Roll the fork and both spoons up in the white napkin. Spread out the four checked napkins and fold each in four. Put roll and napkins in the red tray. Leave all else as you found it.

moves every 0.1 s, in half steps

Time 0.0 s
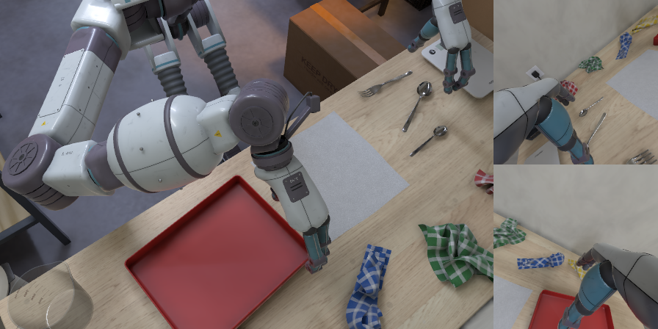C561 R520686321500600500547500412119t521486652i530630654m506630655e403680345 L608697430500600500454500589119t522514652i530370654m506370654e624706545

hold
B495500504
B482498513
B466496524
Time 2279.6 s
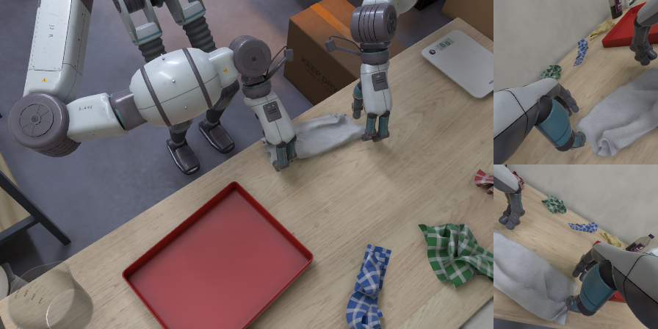C561 R515727387500600500542500409046t522525653i530591655m506591654e395685375 L570727408500600500472500596048t521476653i529408654m506408654e609662539

R500512498 L498512500500488500500
R502518498 L498516500500484500500
R502518498 L498516500500482500500
R502516498 L498516500500484498500
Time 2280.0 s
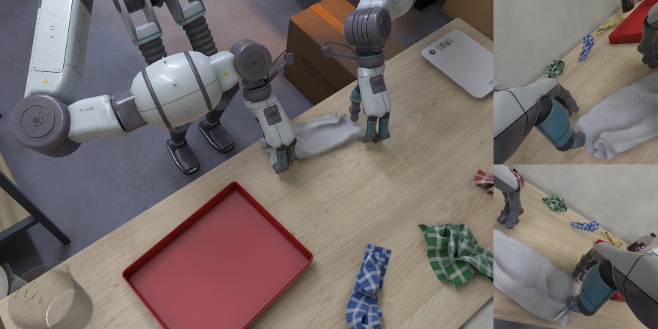C561 R515730387500600500542500409046t522525653i530591655m506591654e394686376 L570730408499600500462500592048t521476653i529408654m506408654e609665538

R500512498 L498512500500486498500
hold
R500504500 L500502500
hold
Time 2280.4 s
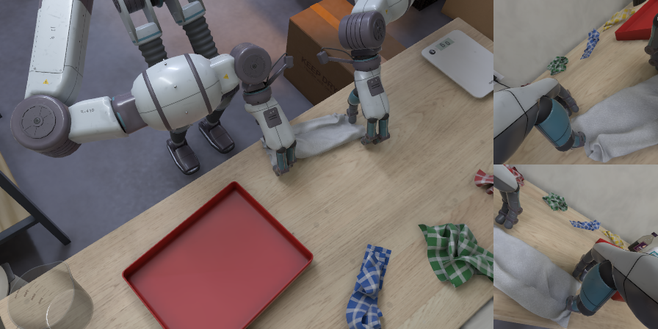C561 R515732386500600500542500409046t522525653i530591655m506591654e394687376 L570732408500600500456500590048t521476653i529408654m506408654e608666537

hold
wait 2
R500502500 L500502500
R500504500 L500506500
R500506500 L500508500
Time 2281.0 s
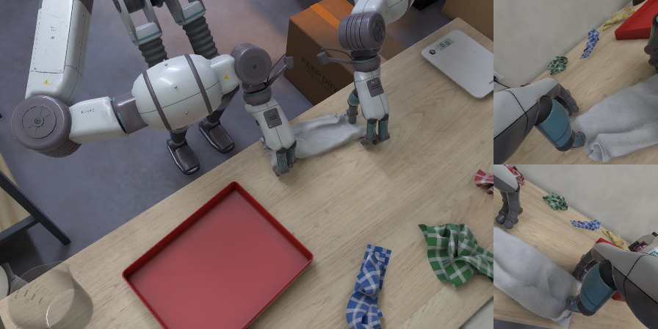C561 R515732387500600500542500409046t522525653i530591655m506591654e394687376 L570732408500600500456500590048t521476653i529408654m506408654e608667536

R500506500 L500506500
R500506500 L500504500
R500504500 L500504500
R500504498 L500506500
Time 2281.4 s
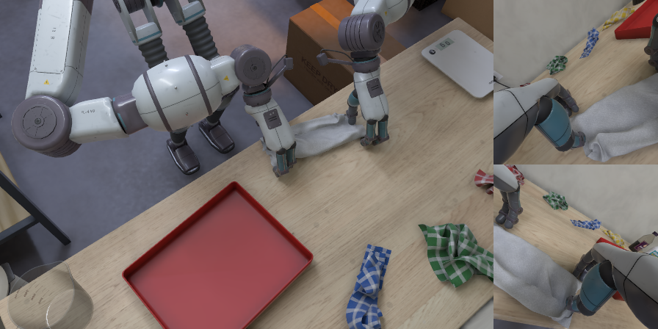C561 R515733387500600500542500409046t522525653i530591655m506591654e394688376 L570733408500600500456500590048t521476653i529408654m506408654e608667536

R500506498t499500501
Ri500501500
hold
Li501501500
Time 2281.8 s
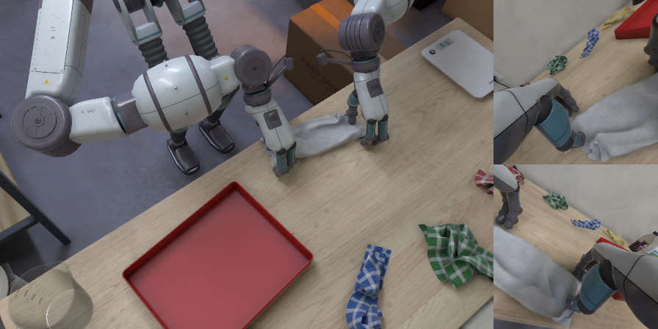C561 R515733387500600500542500409046t522525654i530591655m506591654e394688376 L570733408500600500456500590048t521476653i530408654m506408654e608667536

Lt500501500
Rt499499500
hold
Rt499502500i500499500m500499500
Rt500505500i500496500m500496500 Lt500496500i500504500m500504500
Rt500506500i500495500m500495500 Li500505500
Rt500506500i500495500m500495500 Lm500504500
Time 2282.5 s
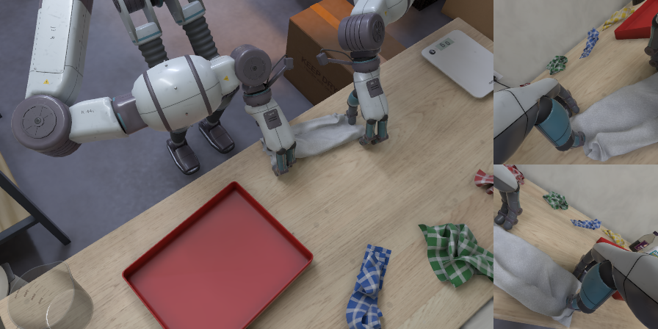C561 R515733387500600500542500409040t522527654i530588655m506588654e394688376 L570733408500600500456500590044t521475653i530411655m506411654e608667536

R500506498t500506499i500495500m500495500 Lt500496500i500505500m500504500
Rt500506499i500495500m500495500 Lt500496500i500505500m500504500
R500504498t500506500i500495500m500495500 Lt500495500i500505500m500504500
Rt500504500i500495500m500495500 Lt500495500i500505500m500504500
